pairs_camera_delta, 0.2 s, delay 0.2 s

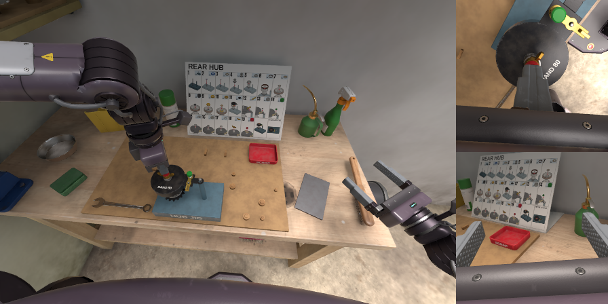R 359 58 479, -44 -70 56, 90 -34 28, 110. L -174 46 492, 0 63 77, 39 71 -58, 0. Base. Camera 622, 0 -63 -78

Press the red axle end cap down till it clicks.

R: position x=+0 y=+0 z=+0 | L: position x=+0 y=+3 z=+4 rotation rx=+0.0 ry=+0.1 rz=-0.1 | base forward=+0 left=+0 turn_left=+0.0
